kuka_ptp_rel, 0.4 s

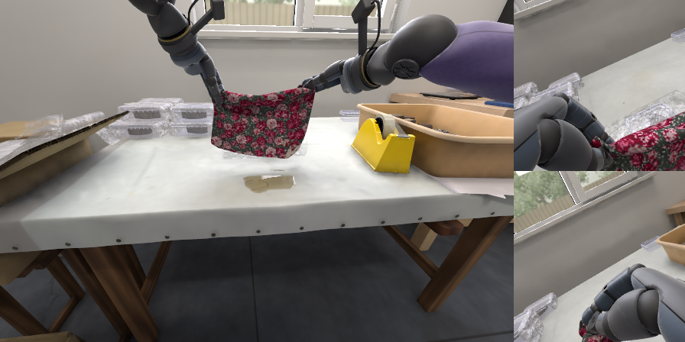R joints 67 39 -56 95 19 -44 124, 715 -173 959, 55 73 -39, 80 -60 -1, 0, tips 18 39 106, 26 42 107, 7 42 107. L joints 109 12 -107 61 82 -45 67, 721 32 935, 2 -34 -94, -100 -3 0, 0, tips 16 -35 105, 26 -41 107, 7 -41 107. Torso joints 245. Head -6 27. Camera 264 -10 987, 88 -9 -47, -10 -100 0

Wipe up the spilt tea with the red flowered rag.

L: PTP_REL {A1 0.00, A2 0.03, A3 -0.02, A4 0.07, A5 -0.04, A6 0.01, A7 0.06}
